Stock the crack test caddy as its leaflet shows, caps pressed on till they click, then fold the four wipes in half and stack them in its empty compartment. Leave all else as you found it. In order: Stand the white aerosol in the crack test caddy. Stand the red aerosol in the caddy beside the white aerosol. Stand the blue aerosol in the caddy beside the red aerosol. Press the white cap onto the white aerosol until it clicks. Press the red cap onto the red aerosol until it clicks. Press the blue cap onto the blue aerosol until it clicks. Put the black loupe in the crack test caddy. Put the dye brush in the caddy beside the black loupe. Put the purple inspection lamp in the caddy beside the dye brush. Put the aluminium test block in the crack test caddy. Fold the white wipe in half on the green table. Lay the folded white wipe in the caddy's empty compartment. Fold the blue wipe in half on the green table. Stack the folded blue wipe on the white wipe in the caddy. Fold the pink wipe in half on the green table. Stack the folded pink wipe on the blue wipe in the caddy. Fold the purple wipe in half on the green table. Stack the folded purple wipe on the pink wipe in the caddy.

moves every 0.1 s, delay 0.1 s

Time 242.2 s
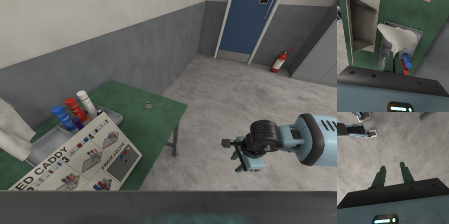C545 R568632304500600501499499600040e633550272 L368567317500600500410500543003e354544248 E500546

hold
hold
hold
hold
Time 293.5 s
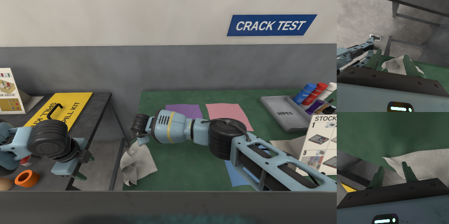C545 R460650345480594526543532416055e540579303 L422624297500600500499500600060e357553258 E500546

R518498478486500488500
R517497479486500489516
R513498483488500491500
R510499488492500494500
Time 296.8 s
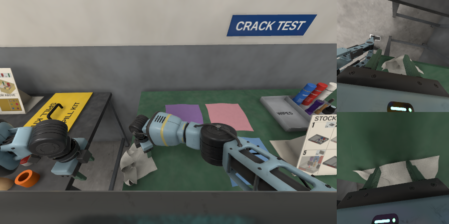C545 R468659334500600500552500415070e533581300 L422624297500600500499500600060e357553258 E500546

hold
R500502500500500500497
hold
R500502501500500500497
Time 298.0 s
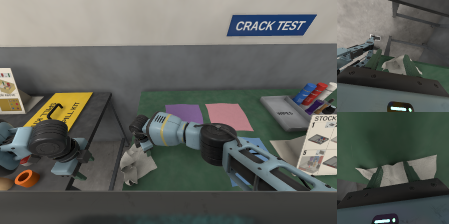C545 R468659334500600500552500414057e533581300 L422624297500600500499500600060e357553258 E500546

hold
R501502500500500500497
hold
R500502501500500500497
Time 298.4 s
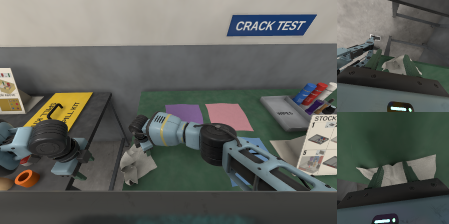C545 R468659334500600500552500415052e533581300 L422624297500600500499500600060e357553258 E500546

hold
R500502500501500500497
hold
R500502501500500500497
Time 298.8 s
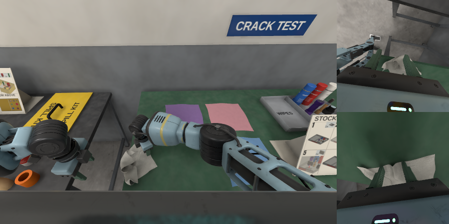C545 R468659334500600500552500415048e533581300 L422624297500600500499500600060e357553258 E500546

hold
R500502501500500500497
hold
R501502500501500500497
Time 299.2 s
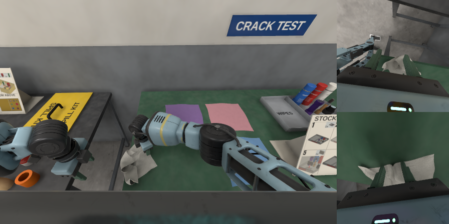C545 R468659334500600500552499415043e533580300 L422624297500600500499500600060e357553258 E500546

hold
R500502500500500500497
hold
R500502501500501500497
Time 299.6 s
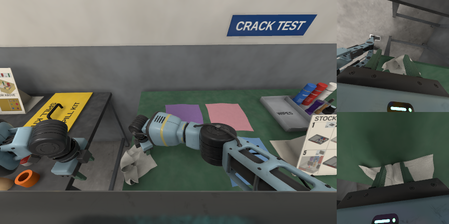C545 R468659334500600500552500415039e533580300 L422624297500600500499500600060e357553258 E500546

hold
R500502500500500501497
hold
R500502500500500500497
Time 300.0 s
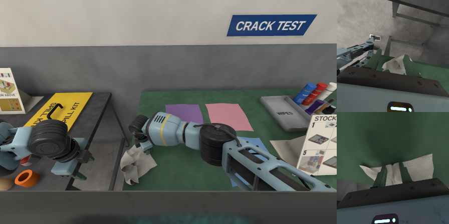C545 R468659334500600500552500414034e533581300 L422624297500600500499500600060e357553258 E500546

hold
R500502501501500500497
hold
R501502500500500500497
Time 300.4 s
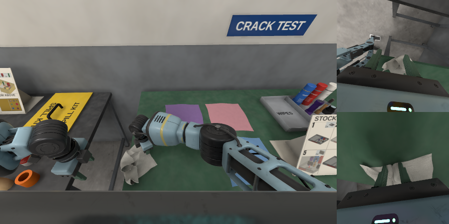C545 R468659334500600500552500414030e533581300 L422624297500600500499500600060e357553258 E500546

hold
R500502501500500500497
hold
R500502500500500500497
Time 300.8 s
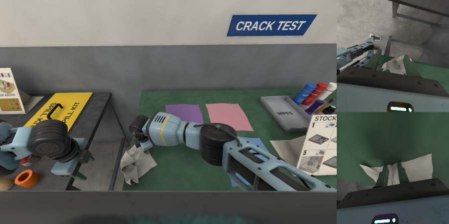C545 R468659334500600500552500415025e533581300 L422624297500600500499500600060e357553258 E500546

R500502500500500500490
R500502500500500500490
R500502500500500500492
R500502500500500500493
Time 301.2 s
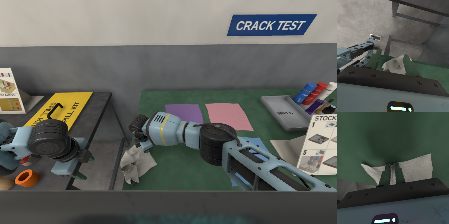C545 R468659334500600500552500415014e533580300 L422624297500600500499500600060e357553258 E500546

hold
hold
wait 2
R500496500
R500488499
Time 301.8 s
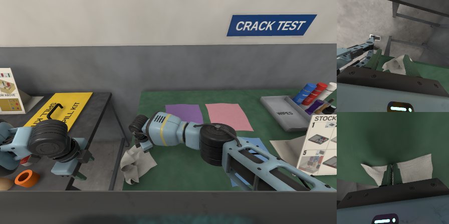C545 R468659334500600500552500415005e533581300 L422624297500600500499500600060e357553258 E500546

R500479498501501500495
R500474497
R500472497500500500500
R500471497
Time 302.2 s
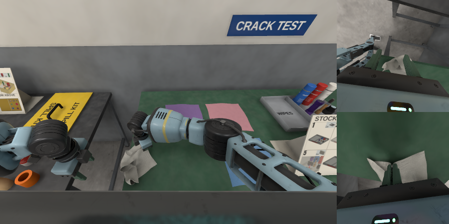C545 R468651333500600501551501414003e537577303 L422624297500600500499500600060e357553258 E500546

R500471497
R499473497
R500478498
R500484498
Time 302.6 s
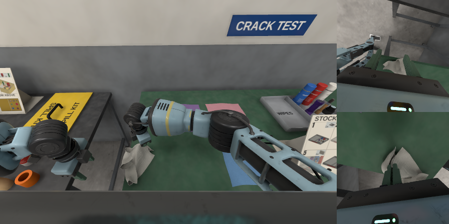C545 R468640332500600501552500414003e540572306 L422624297500600500499500600060e357553258 E500546

R500492499
hold
hold
hold
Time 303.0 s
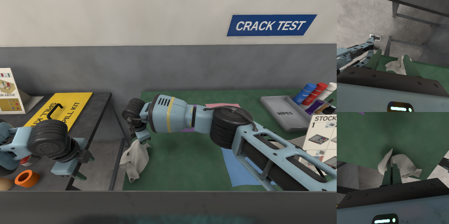C545 R468634331500600500552500414003e541570307 L422624297500600500499500600060e357553258 E500546

R501493499500497500500
R503484499500495500500
R506473499500491500500
R508465498499488500500
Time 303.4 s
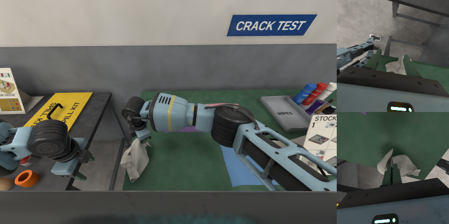C545 R469631331500600501555500416003e542568308 L422624297500600500499500600060e357553258 E500546

R509459497499486500500
R509458497500486500500
R509457497500485500500
R509457497500485500500
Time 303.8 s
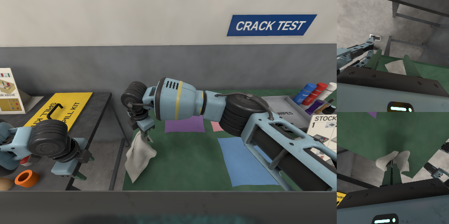C545 R472614330500600500570500429003e547559311 L422624297500600500499500600060e357553258 E500546

R511457497499485500500
R514461497499485499500
R513471498500484499500
R511482498500482500500
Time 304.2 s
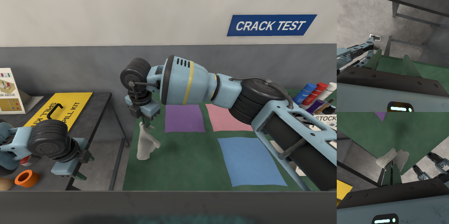C545 R477596329500600500584500446003e552550313 L422624297500600500499500600060e357553258 E500546

R510489499500481500500
R510492499500482500500
R509492499500482500500
R509493499500482500500
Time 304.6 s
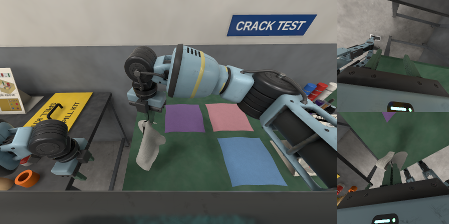C545 R481590328500600500595500468003e557546313 L422624297500600500499500600060e357553258 E500546

R511493500500482500500
R511494500500481500500
R511494499500481499500
R512495499500482499500
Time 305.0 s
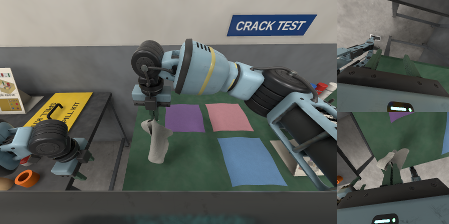C545 R486587328500600500600500499003e561545313 L422624297500600500499500600060e357553258 E500546

R512495499500482500500
R512495499500482500500e513491499
R512495499500482500500e513485498
R512495499500482500500e513489498
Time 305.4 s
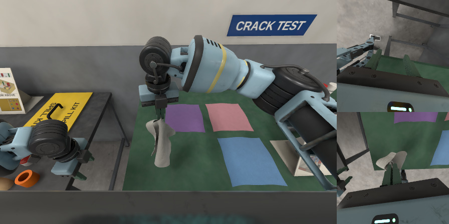C545 R491585328500600500597500523003e566543313 L422624297500600500499500600060e357553258 E500546

R512496499500481500500
R512497499500481500500
R513497499500482499500
R513498499500482499500
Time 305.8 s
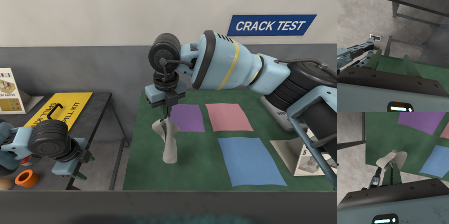C545 R497583327500600500585500552003e572540312 L422624297500600500499500600060e357553258 E500546

R513498499500482500500
R514498499500481500500
R514498499500481500500
R514499499499482500500
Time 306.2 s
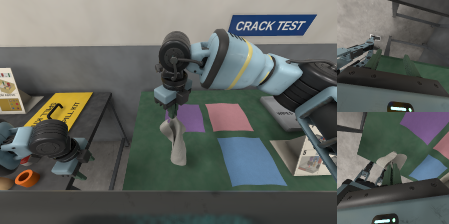C545 R503582327500600501568500573003e577540312 L422624298500600500499500600060e357553258 E500546

R514500499499482500500
R514500499500481500500
R515500499501482499500
R515500499500482499500
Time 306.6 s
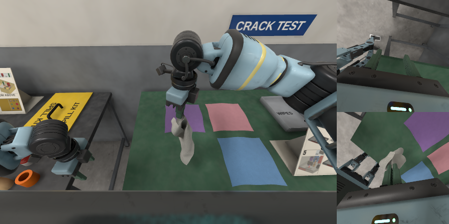C545 R509582326500600500545500589003e583541310 L422624298500600500499500600060e357553258 E500546

R514500499500481500500
R514500499500482500500
R513500500500483500500e513494495
R512500500500484500500e513488495
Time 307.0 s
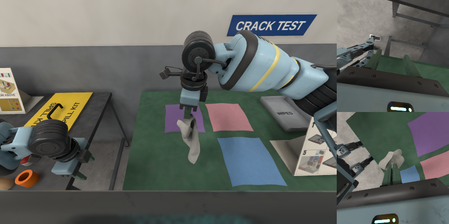C545 R515582326500600500519500598003e589542309 L422624298500600500499500600060e357553258 E500546

R510499499500487500500e510491496
R507500499500491500500
hold
hold
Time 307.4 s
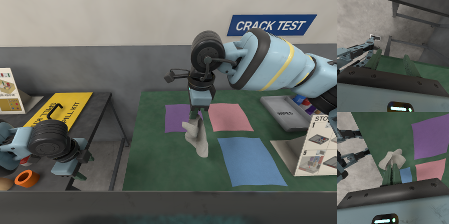C545 R519581326500600500500500600003e593539307 L422624297500600500499500600060e357553258 E500546

hold
hold
hold
hold
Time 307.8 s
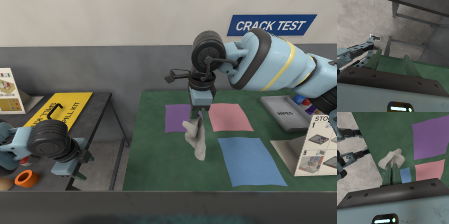C545 R519581326500600500499500600003e593539306 L422624297500600500499500600060e357553258 E500546

hold
hold
hold
hold
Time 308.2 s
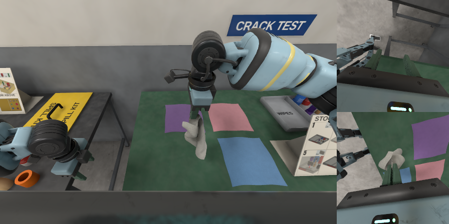C545 R519581326500600500499500600003e593539306 L422624297500600500499500600060e357553258 E500546

hold
hold
hold
hold
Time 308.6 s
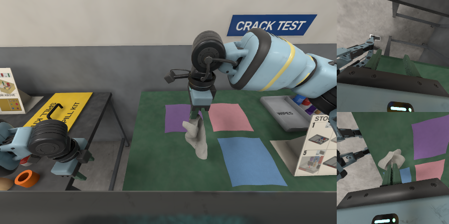C545 R519581326500600500499500600003e593539307 L422624297500600500499500600060e357553258 E500546

hold
hold
hold
hold
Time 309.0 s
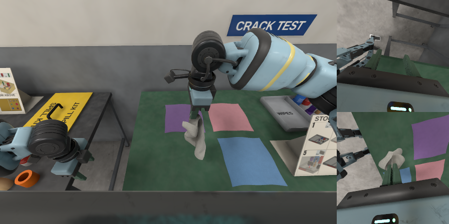C545 R519581326500600500499500600003e593539306 L422624297500600500499500600060e357553258 E500546

hold
hold
hold
hold
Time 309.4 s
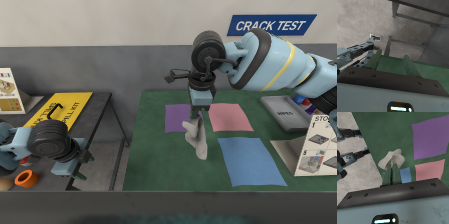C545 R519581326500600500499500600003e593539306 L422624297500600500499500600060e357553258 E500546

L503499501499499498500
L507497503497497496500
L512495506495496493500
L517493507493494491497
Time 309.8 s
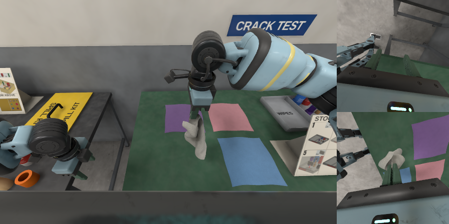C545 R519581326500600500499500600003e593539307 L423623298503600498497502600060e357553259 E500546

L520492508491493489500
L522491510490492488500
L523490510490492487500
L523490510490492487500
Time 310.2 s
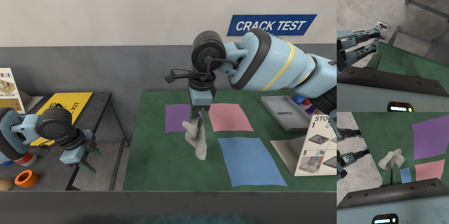C545 R519581326500600500499500600003e593539307 L431620301519597487488516598057e359553264 E500546

L523490511490492487500
L523489511490492487497
L523488511490491487500
L523488511490491487500
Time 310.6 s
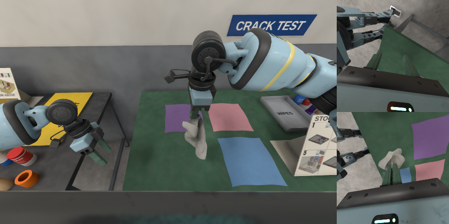C545 R519581326500600500499500600003e593539306 L441615306540589476481534592054e362555269 E500546

L522489511490492487500e507504510
L522489512490492487497e507504509
L523488512490492487500e507506509
L523488511490491487500
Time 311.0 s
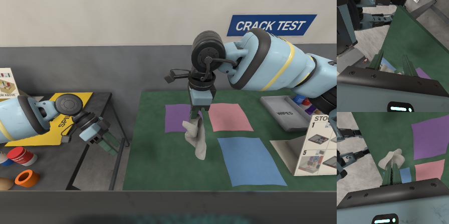C545 R519581326500600500499500600003e593539307 L451610312559575469478551583051e365557273 E500546

L522489511490491487500
L522487512491492487500
L522488512490492487500
L522487513490492487497
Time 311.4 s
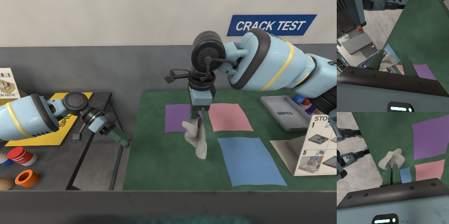C545 R519582326500600500499500600003e593539307 L461604317576557468480567572051e368562277 E500546

L522487513490492487500
L521487513490491487496
L521488513490491487500
L521487513491492487500
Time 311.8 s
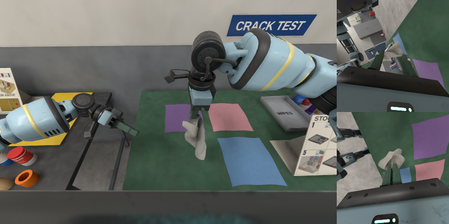C545 R519582326500600500499500600003e593539307 L470599322589536471487580558047e372567280 E500546

L521488512491492487500e510520502
L522489511490492488500e511525499
L522491508491493489500e512526498
L522491506494494491500e513523499
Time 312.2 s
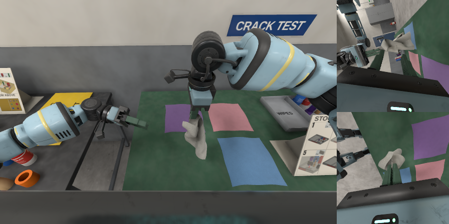C545 R519582326500600500499500600003e593539307 L480594327597514478497590544047e377576281 E500546

L526493503e516521502
L531495500499499499500e519520505
L533497497e520517507
L531498495
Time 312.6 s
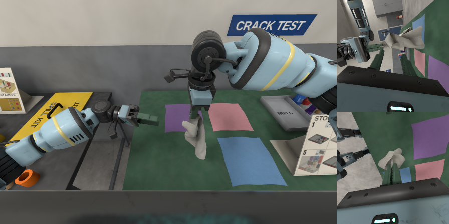C545 R519581326500600500499500600003e593539307 L491590329598505483502592539047e384585282 E500546

L525497496
L518498497
L509500498
hold
